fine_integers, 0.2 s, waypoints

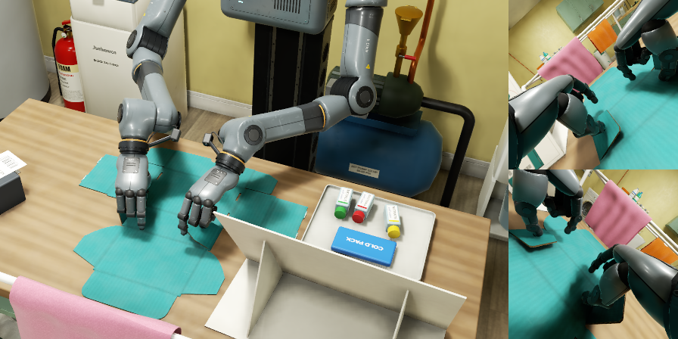R 690 -86 25, 18 6 -98, 92 33 20, 25, tips 17 18 124, 26 75 125, 6 44 75, -13 40 67. L 687 49 44, 34 -6 -94, -92 19 -34, 25, tips 17 -18 124, 26 -75 125, 6 -44 75, -13 -40 67. Base. Camera 1553 477 1001, -73 -25 -64, -36 93 3
68973,-8601,2532,17358,24672,2404,2505,1700,1762,12365,2606,7481,12516,560,4353,7477,-1310,4028,6694,68663,4875,4372,-18294,22362,-3905,2451,1710,-1831,12430,2606,-7478,12521,560,-4385,7511,-1308,-4003,6674,0,0,0

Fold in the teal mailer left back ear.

69048,-8517,1300,17413,24607,2495,2412,2058,1863,12434,2582,7496,12518,560,4348,7549,-1312,4028,6703,68933,4900,4112,-18312,22380,-3895,2586,1630,-1657,12410,2572,-7498,12522,560,-4386,7521,-1311,-3990,6718,-1,0,-1
